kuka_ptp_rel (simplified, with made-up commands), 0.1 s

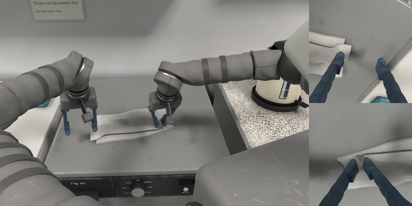R joints 84 18 -99 81 -138 86 -131, 653 -59 875, 34 -3 -94, 10 99 0, 11. L joints 91 33 -101 78 -125 86 -163, 681 214 917, 25 5 -97, 10 99 7, 70. Camera -50 261 1497, 76 -32 -57, -39 -92 0

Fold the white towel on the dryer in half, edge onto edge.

R: PTP_REL {A1 0.02, A2 -0.06, A3 -0.01, A4 0.00, A5 0.00, A6 0.02, A7 0.03}
R: GRIP(5.2)
